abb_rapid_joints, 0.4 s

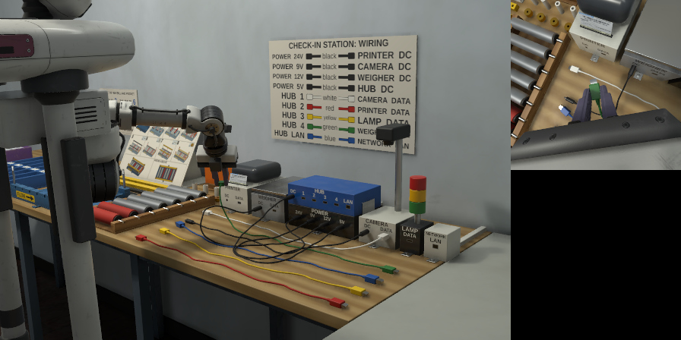R joints -71 104 93 108 -72 -76 -78, 788 202 132, 40 31 -86, 59 -81 -1, 17. Torso joints 596. Base. Camera -360 -1030 523, 71 67 -21, 68 -73 -4
MoveAbsJ [-70.5,103.8,92.9,108.1,-72.1,-75.9,-77.9], vmax, fine, tool0;
g_MoveTo 16.9;
Set_torso [595.6];
Set_base [0.0,0.0,0.0];

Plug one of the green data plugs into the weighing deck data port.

MoveAbsJ [-70.1,101.4,93.2,110.1,-72.5,-68.8,-63.7], vmax, fine, tool0;
g_MoveTo 0.5;
Set_base [0.2,0.0,0.0];
